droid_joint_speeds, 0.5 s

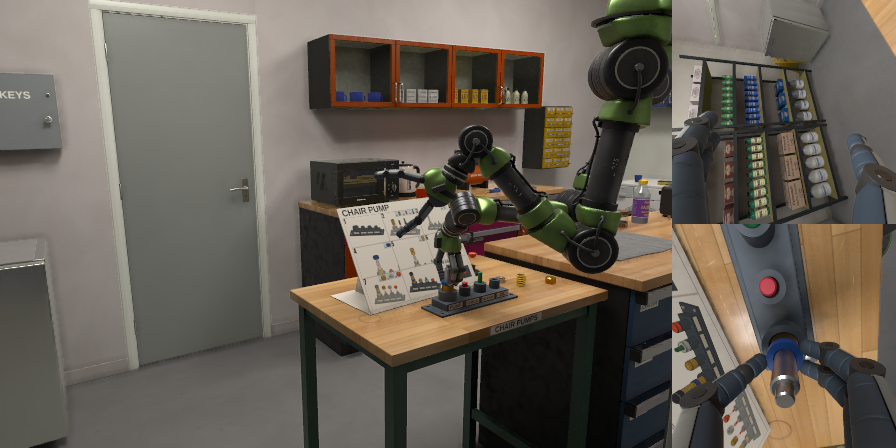R joints -43 20 79 -39 -87 -106, 513 85 95, 0 0 -100, -84 54 0, 32, tips 0 -25 145, 12 24 146, -12 23 146. L joints 23 2 138 1 -110 0, 527 412 367, 87 36 -34, -31 -14 -94, 126, tips 0 75 145, 12 -74 147, -12 -74 147. Torso joints 814. Base. Camera -13 1423 537, 56 -81 -19, -82 -57 -2

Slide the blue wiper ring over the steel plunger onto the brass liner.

[0.00, 0.00, 0.00, 0.00, -0.01, 0.01, 0.62, 0.000, -0.018, 0.000, 0.000, 0.018, 0.000, 0.000, 0.022, 0.000, 0.00, 0.00, 0.00, 0.00, 0.00, 0.00, 0.00, 0.000, 0.000, 0.000, 0.000, 0.000, 0.000, 0.000, 0.000, 0.000, 0.000, 0.000, 0.000, 0.000]
